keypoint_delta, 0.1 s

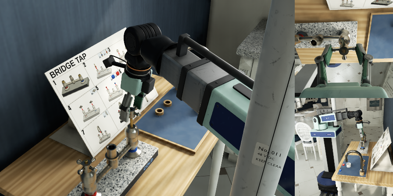R -43 532 740, -15 99 9, 51 0 86, 58. Camera 724, 0 55 83, 100 0 0

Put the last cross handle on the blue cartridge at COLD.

R500507500504499509494499492
